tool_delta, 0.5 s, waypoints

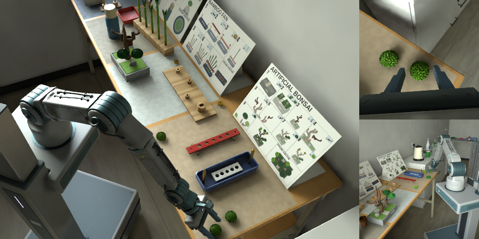R 130 1191 484, 59 76 -26, -40 0 -92, 60. Base. Camera 1214, 1 77 64, 100 -1 0

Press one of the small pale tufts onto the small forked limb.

R499500503500500500460 B500500500
